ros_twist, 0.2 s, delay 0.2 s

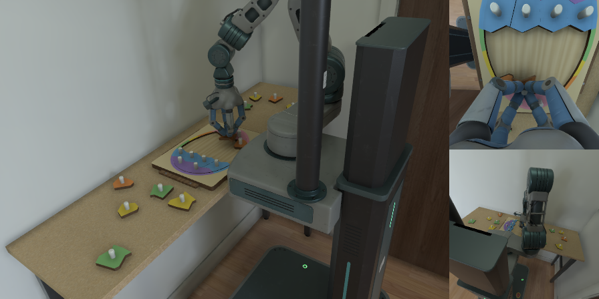R 325 -63 862, 0 -1 -100, 73 -68 0, 9, tips 0 -14 157, 15 0 157, 0 14 157, -13 0 157. Base. Camera -339 800 1454, 53 -67 -52, -81 -58 -8

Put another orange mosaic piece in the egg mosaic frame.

twist: {linear: {x: 0.003, y: -0.001, z: -0.003}, angular: {x: 0.00, y: 0.00, z: 0.00}}
gripper: {position: 0.000}
thumb: {thumb_x: 0.000, thumb_y: 0.000, thumb_z: 0.000}
index: {index_x: 0.000, index_y: 0.000, index_z: 0.000}
middle: {middle_x: 0.000, middle_y: 0.000, middle_z: 0.000}
ring: {ring_x: 0.000, ring_y: 0.000, ring_z: 0.000}
cmd_vel: {linear: {x: 0.000, y: 0.000}, angular: {z: 0.00}}
